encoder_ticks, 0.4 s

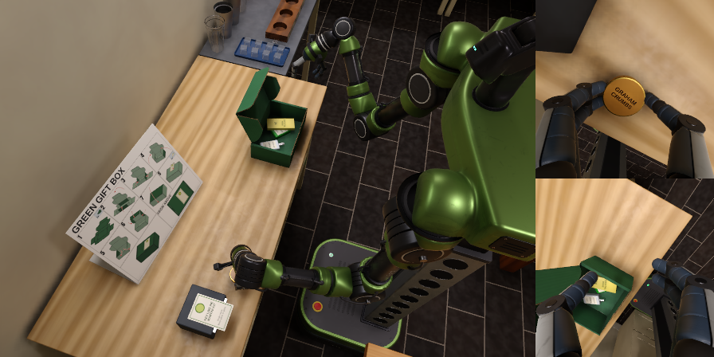R joints 46 19 116 51 -107 126, 480 -490 1042, 21 0 -98, -81 -56 -18, 75, tips 0 -47 146, 12 45 147, -12 46 147. L joints 19 -4 117 38 -95 109, 464 285 879, 10 6 -99, 52 -86 0, 50, tips 0 34 145, 12 -33 147, -12 -34 146. Torso joints 638. Base. Camera 285 629 2089, 15 -50 -85, -95 -32 3
2577,2260,3366,2629,828,3477,75,0,-47,146,12,45,147,-12,46,147,2266,2002,3378,2478,967,3288,50,0,34,145,12,-33,147,-12,-34,146,638,0,0,2048

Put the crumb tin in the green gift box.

2577,2260,3366,2629,828,3477,75,0,-47,145,12,45,147,-12,45,147,2238,2041,3446,2472,890,3376,34,0,18,142,12,-20,144,-12,-20,144,638,0,0,2048
